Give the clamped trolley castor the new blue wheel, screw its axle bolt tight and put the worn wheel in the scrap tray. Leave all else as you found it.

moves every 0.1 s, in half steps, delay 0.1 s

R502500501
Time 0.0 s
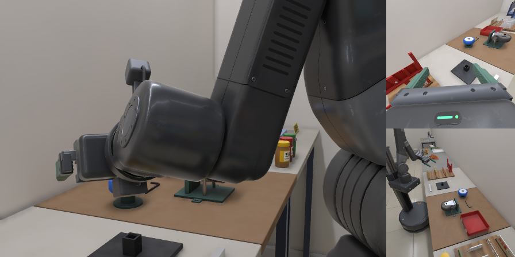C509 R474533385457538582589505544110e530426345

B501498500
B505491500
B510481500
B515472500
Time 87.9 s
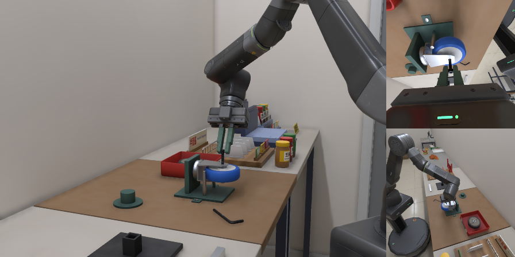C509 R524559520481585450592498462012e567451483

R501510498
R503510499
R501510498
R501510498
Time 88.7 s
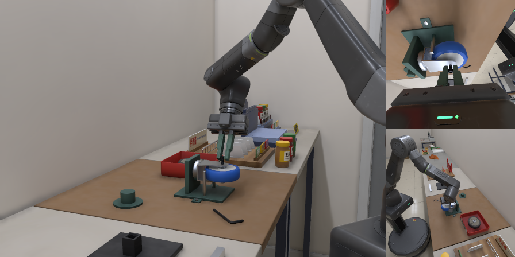C509 R524564520482585450592498462012e566453485

R501506498
R501502498
hold
hold
R501500498500500500514
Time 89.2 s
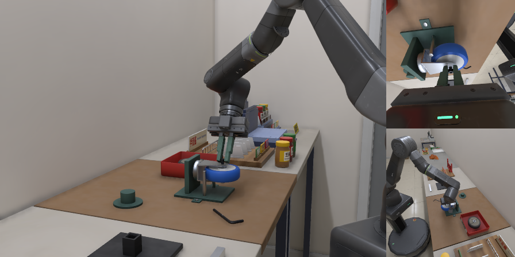C509 R524565520481585450592498462012e566453485

hold
hold
hold
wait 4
R500498500505496498500
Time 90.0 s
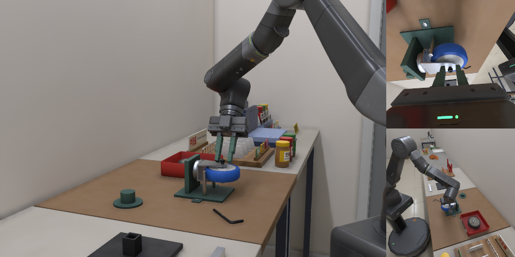C509 R525565520482585450592498462026e566453486

R500498500511492497500
R499496497522482494500
R502492497533474491500
R500492496546466491500
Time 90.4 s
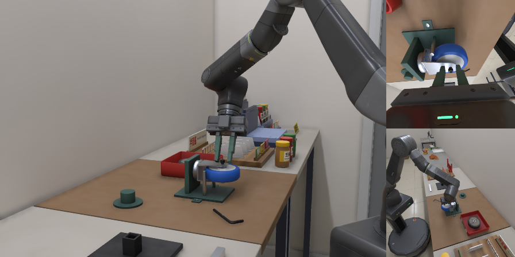C509 R524565520487589456595498468026e565452482

R500496496552462493500
R500500496549464495500
R501502498538472498500
R502502501523482499500
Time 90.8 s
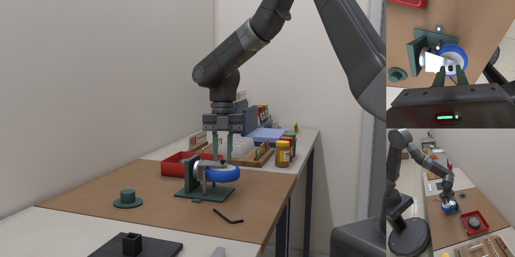C509 R524565519499599488600500493026e564444469

R503500499513490501493
hold
hold
hold
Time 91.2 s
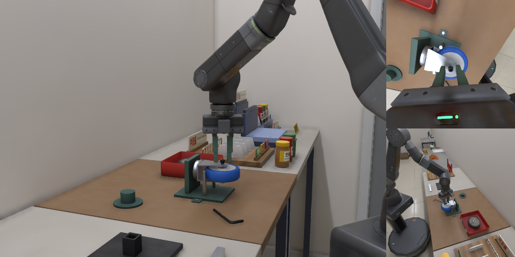C509 R524565519500600500600500503020e564442465

hold
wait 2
R501500498502500501490
hold
R503500499500500500500
